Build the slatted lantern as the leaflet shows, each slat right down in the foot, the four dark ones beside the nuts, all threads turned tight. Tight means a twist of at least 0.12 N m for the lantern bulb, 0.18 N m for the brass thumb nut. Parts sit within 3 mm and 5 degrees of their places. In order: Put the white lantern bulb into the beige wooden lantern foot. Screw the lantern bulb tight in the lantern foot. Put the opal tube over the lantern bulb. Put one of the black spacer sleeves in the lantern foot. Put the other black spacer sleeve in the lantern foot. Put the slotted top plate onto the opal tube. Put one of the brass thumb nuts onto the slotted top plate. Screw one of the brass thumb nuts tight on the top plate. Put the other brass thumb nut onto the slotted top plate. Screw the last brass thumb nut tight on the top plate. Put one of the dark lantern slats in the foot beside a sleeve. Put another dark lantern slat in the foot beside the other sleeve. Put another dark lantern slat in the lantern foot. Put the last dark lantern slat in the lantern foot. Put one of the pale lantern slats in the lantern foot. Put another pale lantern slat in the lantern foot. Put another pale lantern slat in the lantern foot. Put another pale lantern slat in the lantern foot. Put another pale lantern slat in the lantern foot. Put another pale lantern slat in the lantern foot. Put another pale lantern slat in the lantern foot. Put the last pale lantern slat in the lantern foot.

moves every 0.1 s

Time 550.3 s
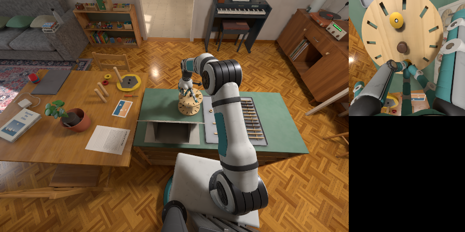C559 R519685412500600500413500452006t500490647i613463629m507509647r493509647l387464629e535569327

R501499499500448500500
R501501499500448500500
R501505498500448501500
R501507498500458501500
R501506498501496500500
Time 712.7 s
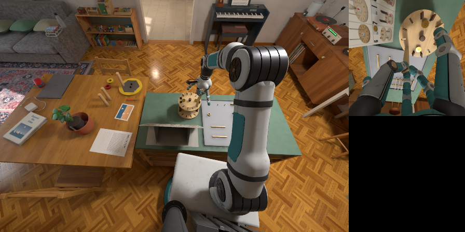C559 R544670399500600500572500570004t500491646i589471645m506508646r494508647l401468640e548551314

R500504499
R501504498
R501503498
hold
R501500499
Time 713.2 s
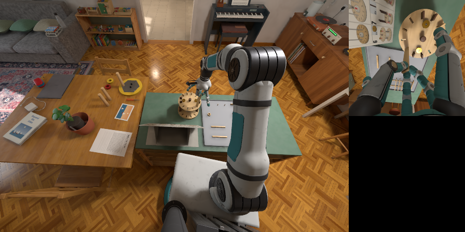C559 R544672399500600500572500570004t500491646i589471645m506508646r494508647l401468640e548551314

R501500499m495491494r506488492
hold
hold
hold
hold
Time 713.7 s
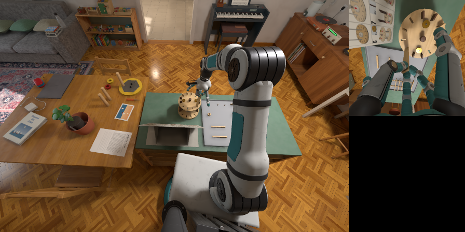C559 R544673399500600500572500570003t500491646i589471645m506508646r494508647l401468640e548552315

hold
R502499498
hold
R502499498
hold
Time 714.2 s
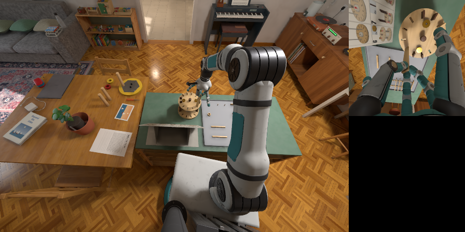C559 R545673399500600500572500569003t500491646i589471645m506508646r494508647l401468640e548551315

hold
hold
hold
R498508500499500498500
R495519502498500496500
R496530502
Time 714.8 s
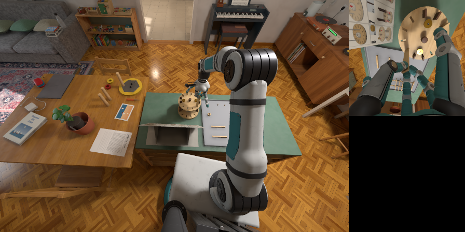C559 R543678400503600498572499570003t500491646i590471645m506508646r494508647l401468640e546554317

R499536500
R502538498t501513492
R502536498
R501530499
R501523499
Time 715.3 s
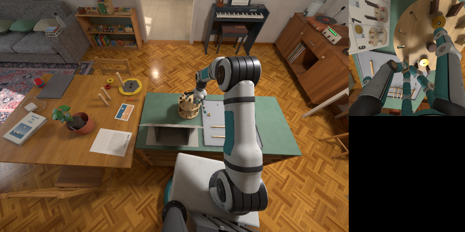C559 R543698399503600498572499569003t500491646i589471645m506508646r494508647l401468640e546565325

R501515498
R501510498
R501508499
R501507499
R501505499
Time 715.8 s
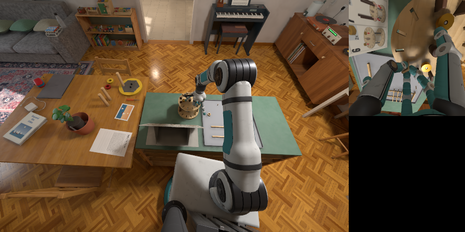C559 R543703400503600499572499570003t500491646i590471645m506508646r494508647l401468640e546568328

R501505499
R500505499
hold
hold
hold
Rt500498499m502503500r498503500
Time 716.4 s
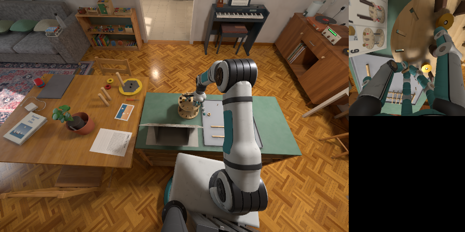C559 R543703400501600500572500570003t500491646i590470645m506508646r494508646l401468640e546568328

Rt500495500
hold
Rt500495500m502503500r498503500
Rt500496500i500501500m502503500r498503500
Rt500498500
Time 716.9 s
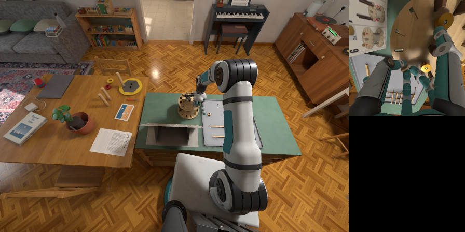C559 R543703400501600500572499570014t500484646i590469645m509512646r491511646l401468640e546569328

Rt500501500i500501500
hold
Rt500501500
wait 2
R499495498
R499488498
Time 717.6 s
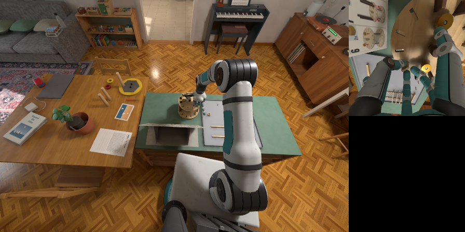C559 R543702400502600499572499570016t500485646i590470645m510513646r490513646l401468640e546568328

R500484499
R501485498t500499500
R501491497i500499500
R501496498
hold
hold
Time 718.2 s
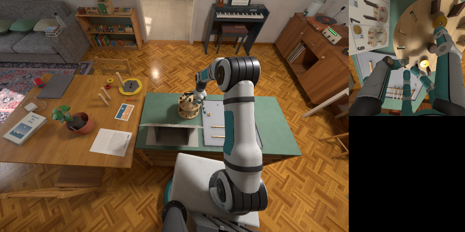C559 R543698399503600498572499570016t500484646i590469645m510513646r490513646l401468640e546565326

R514495498500498500500t500501500i523494484m499499500r501499500l487495489
R530491496501495501500t500503499i522494485m498499499r502498499l487496489
R546490494502493502500t500501500i519495486m500500501r501500500
R555491492502491502500t500501500i507498494m499500500r501499500
R561495492502490502500t500504498i500501500m498497498r502496498l501500500
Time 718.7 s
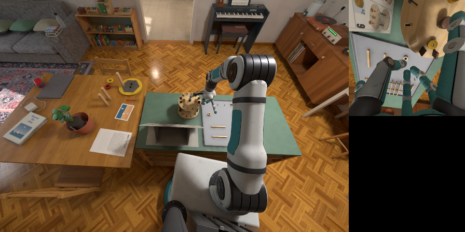C559 R561694397501600501565499576014t500486646i612464630m510513646r492512646l388464630e555561323

R562499492503489502500t500499500i501500499m499500500r499500500l499499499
R562505492503489502500m500500501r499501501
R562509492503490502500t500497502
R561514492503490502500
R561518492503490501500
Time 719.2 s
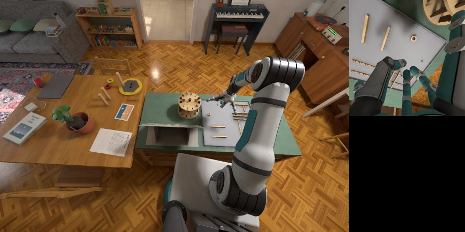C559 R594698394496600506548497588015t500485647i612464629m509513647r491512647l387463629e573564321

R561519492503490501500
R560519492503490501500
R560518492503490501500
R560518492504490501500
R560519492504490501500
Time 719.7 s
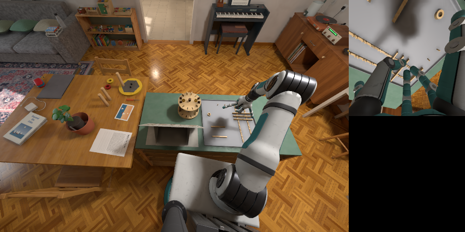C559 R626709390491599510531493595015t500485647i612464629m509512647r491512647l387463629e592577320

R559519492504490500500
R559518492504490500500
R559518492504490500500
R556519493504491500500
R552519493504492500500
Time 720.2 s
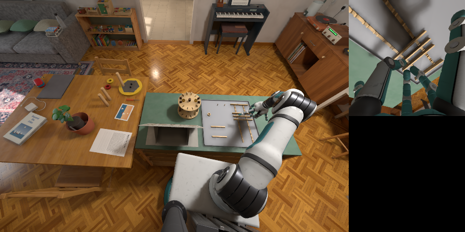C559 R658719387487598515513487598015t500485647i612464629m509512647r491512647l387463629e609599316

R541520494503493500500
R528521496502495500500
R514517498
R504512499501499499500
R500505500
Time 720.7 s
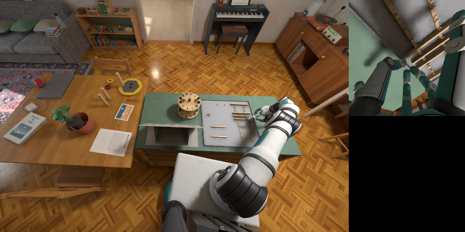C559 R671729385485597517505484599015t500485647i612464629m509512647r491512647l387463629e613623312

hold
hold
hold
hold
R498499499
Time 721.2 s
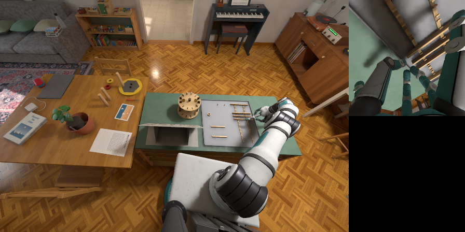C559 R671730385486598517505484599015t500485647i612464629m509512647r491512647l387463629e614623312

R497499500
hold
hold
hold
R495502499
R491507499
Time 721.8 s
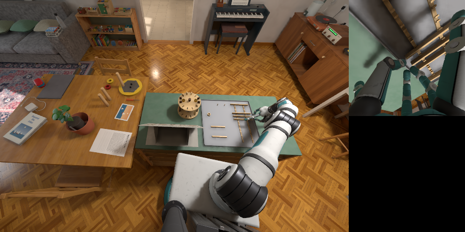C559 R670731385486598517505484599015t500485647i612464629m509512647r491512647l387463629e613622312

R489511499
R489513499499500500500
R491513499
R494511499
R498508499
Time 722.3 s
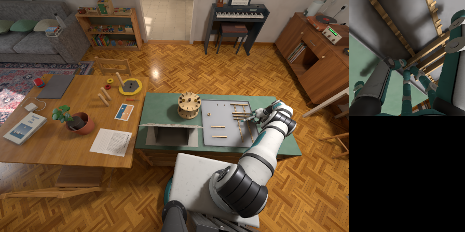C559 R666738385486598516505485599015t500485647i612464629m509512647r491512647l387463629e612625313

R499506499
R499504499
R500501499
hold
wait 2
Rt500504500m498497500r502497500
